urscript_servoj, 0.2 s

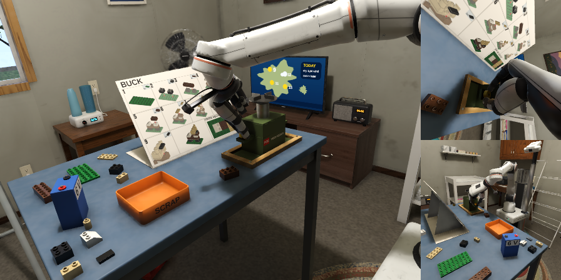R joints -28 14 89 -76 95 24, 603 91 97, -22 -46 -86, 91 -42 -1, 9, tips 22 43 176, 23 85 177, 9 61 102, -14 57 91, -30 56 82. Torso joints 251. Base. Camera 57 679 398, 71 -60 -37, -67 -74 -9
servoj([-0.4844, 0.2390, 1.5496, -1.3233, 1.6541, 0.4119])
rq_move(238)
set_thumb([0.022, 0.043, 0.176])
set_index([0.023, 0.085, 0.177])
set_middle([0.009, 0.061, 0.102])
set_ring([-0.014, 0.057, 0.091])
set_little([-0.030, 0.056, 0.082])
set_torso([0.251])
set_base([0.000, 0.000, 0.0000])

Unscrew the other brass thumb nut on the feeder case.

servoj([-0.4661, 0.0513, 1.7767, -1.1821, 1.2543, 0.3370])
rq_move(255)
set_thumb([0.022, 0.054, 0.173])
set_index([0.024, 0.073, 0.173])
set_middle([0.009, 0.061, 0.097])
set_ring([-0.014, 0.057, 0.087])
set_little([-0.029, 0.057, 0.078])
set_base([0.000, 0.000, 0.0004])
